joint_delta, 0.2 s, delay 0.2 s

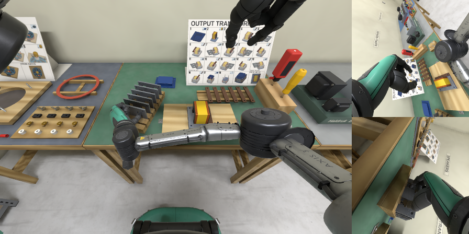R joints 73 2 -98 97 -8 -74 15, 494 171 52, 87 -27 -42, 30 95 0, 25, tips 15 19 125, 15 74 125, 6 43 74, -10 40 66, -21 39 60. L joints 111 14 -64 106 79 -83 7, 402 -122 354, 42 8 -90, -20 98 -1, 15, tips 15 -26 124, 15 -68 126, 6 -44 74, -10 -40 66, -22 -39 59. Torso joints 223. Base. Head 0 42. Camera 147 0 447, 63 0 -77, 0 -100 0

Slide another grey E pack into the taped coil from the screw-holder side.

R500500500500500500500480t501521496i502480496m500500497r500500497l500500497 L500500500500500500500499t500500500i500500500m500500500r500500500l500500500 B500500500
